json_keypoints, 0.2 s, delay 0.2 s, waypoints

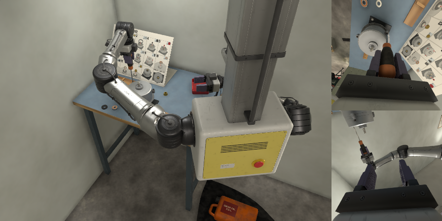R 452 60 1008, -2 100 0, -100 -2 0, 56. L 634 396 1067, 0 0 -100, 95 -32 0, 29. Base. Camera -666 279 1922, 72 -3 -69, -9 -100 -4
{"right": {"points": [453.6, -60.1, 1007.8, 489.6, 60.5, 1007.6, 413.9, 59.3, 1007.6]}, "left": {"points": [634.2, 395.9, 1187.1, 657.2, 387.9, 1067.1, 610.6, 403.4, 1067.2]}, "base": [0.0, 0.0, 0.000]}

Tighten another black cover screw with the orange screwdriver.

{"right": {"points": [455.3, -59.5, 1008.3, 490.0, 61.4, 1007.6, 414.3, 59.5, 1007.8]}, "left": {"points": [633.0, 396.0, 1185.1, 639.6, 375.2, 1065.1, 627.0, 417.6, 1065.2]}, "base": [0.5, -0.3, -0.001]}
